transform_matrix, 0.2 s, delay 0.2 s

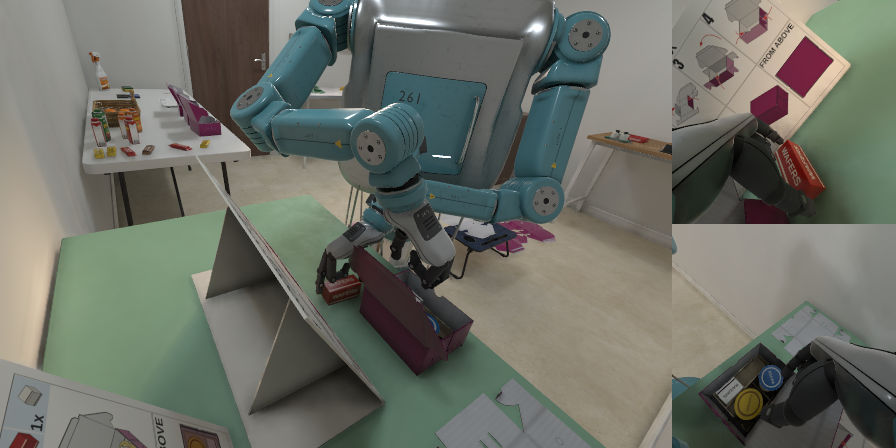R 412 15 167, -39 -9 -92, 50 82 -29, 32, tips 15 14 125, 15 79 125, 6 43 74. L 337 -103 38, 8 6 -99, -66 75 -1, 60, tips 15 4 124, 15 -98 126, 6 -44 74. Base. Camera 823 -45 465, -85 -15 -51, -23 97 10
right matrix: -0.774 0.498 -0.390 0.412 0.571 0.815 -0.093 0.015 0.272 -0.295 -0.916 0.167; gripper: 0.032; thumb: 0.015 0.014 0.125; index: 0.015 0.079 0.125; middle: 0.006 0.043 0.074
left matrix: -0.749 -0.657 0.084 0.337 -0.654 0.754 0.061 -0.103 -0.103 -0.009 -0.995 0.038; gripper: 0.060; thumb: 0.015 0.004 0.124; index: 0.015 -0.098 0.126; middle: 0.006 -0.044 0.074
base: 0.000 0.000 0.000

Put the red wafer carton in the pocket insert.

right index: 0.015 0.078 0.126
left matrix: -0.749 -0.657 0.084 0.337 -0.654 0.754 0.061 -0.102 -0.104 -0.009 -0.995 0.038; gripper: 0.044; thumb: 0.015 -0.008 0.125; index: 0.015 -0.087 0.126; middle: 0.006 -0.044 0.073
